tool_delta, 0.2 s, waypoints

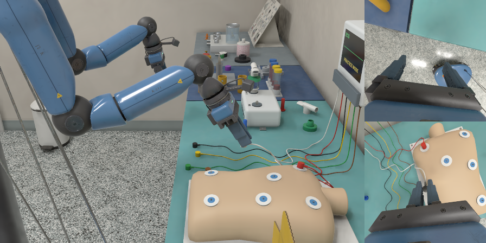R 149 477 875, 53 84 -9, -18 1 -98, 15. L -90 509 1456, 24 97 5, -2 6 -100, 94. Base. Camera 633, -1 43 90, 100 3 0

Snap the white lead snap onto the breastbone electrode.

R523543516499500500485 L500500500 B500500500
